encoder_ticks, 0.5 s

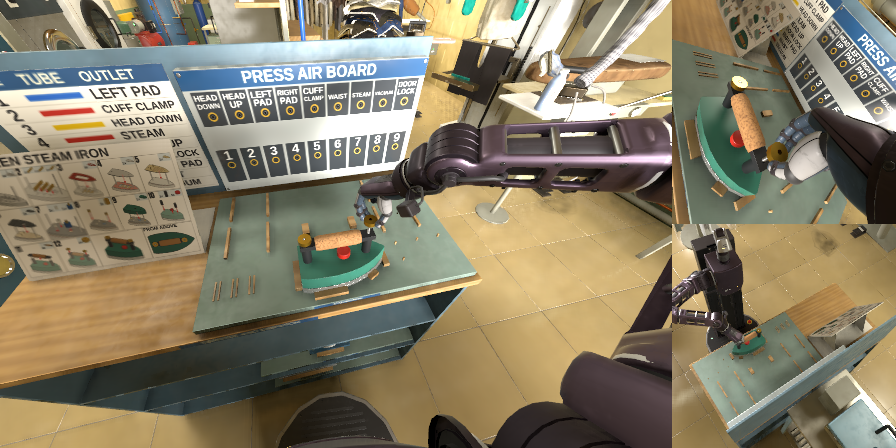R joints 126 56 -122 126 -93 45 -149, 442 -116 189, 0 0 -100, 76 66 0, 20, tips 13 23 104, 19 56 105, 4 54 104, -9 36 47, -18 35 43. Torso joints 728. Base. Head -6 47. Camera 130 -11 519, 68 -7 -73, -10 -99 0
3486,2683,663,3483,986,2562,358,20,13,23,104,19,56,105,4,54,104,-9,36,47,-18,35,43,728,0,0,2048,1980,2583

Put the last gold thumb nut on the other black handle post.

3466,2682,659,3483,963,2549,363,5,13,35,100,18,49,103,5,49,102,-9,36,46,-18,35,43,728,0,0,2048,1980,2583
